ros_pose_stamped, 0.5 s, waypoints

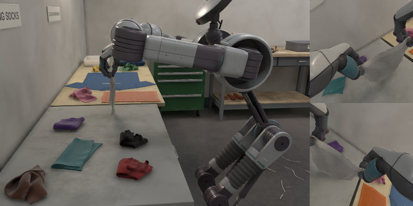R 629 -421 1072, -1 0 -100, 100 5 -1, 0, tips 22 50 151, 30 71 154, 6 69 153. L 629 -215 1073, -1 -10 -99, -100 7 0, 0, tips 22 -50 151, 29 -70 154, 6 -68 152. Base. Camera 586 1332 1394, -12 -95 -30, -99 12 1
right_pose: {position: {x: 0.6293, y: -0.4209, z: 1.0717}, orientation: {x: -0.688, y: -0.726, z: 0.002, w: 0.003}}
right_gripper: {position: 0.0000}
right_thumb: {thumb_x: 0.0220, thumb_y: 0.0504, thumb_z: 0.1514}
right_index: {index_x: 0.0301, index_y: 0.0705, index_z: 0.1537}
right_middle: {middle_x: 0.0057, middle_y: 0.0695, middle_z: 0.1529}
left_pose: {position: {x: 0.6294, y: -0.2152, z: 1.0729}, orientation: {x: 0.683, y: -0.729, z: 0.033, w: 0.038}}
left_gripper: {position: 0.0000}
left_thumb: {thumb_x: 0.0216, thumb_y: -0.0502, thumb_z: 0.1514}
left_index: {index_x: 0.0294, index_y: -0.0697, index_z: 0.1538}
left_middle: {middle_x: 0.0057, middle_y: -0.0676, middle_z: 0.1525}
base: {forward: 0.0000, left: 0.0000, turn_left: 0.000}

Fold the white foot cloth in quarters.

right_pose: {position: {x: 0.6291, y: -0.4208, z: 1.0719}, orientation: {x: -0.688, y: -0.726, z: 0.002, w: 0.003}}
right_thumb: {thumb_x: 0.0232, thumb_y: 0.0582, thumb_z: 0.1491}
right_index: {index_x: 0.0295, index_y: 0.0633, index_z: 0.1512}
right_middle: {middle_x: 0.0058, middle_y: 0.0679, middle_z: 0.1522}
left_pose: {position: {x: 0.6294, y: -0.2152, z: 1.0730}, orientation: {x: 0.683, y: -0.729, z: 0.033, w: 0.038}}
left_thumb: {thumb_x: 0.0229, thumb_y: -0.0586, thumb_z: 0.1486}
left_index: {index_x: 0.0297, index_y: -0.0628, index_z: 0.1515}
left_middle: {middle_x: 0.0057, middle_y: -0.0672, middle_z: 0.1523}
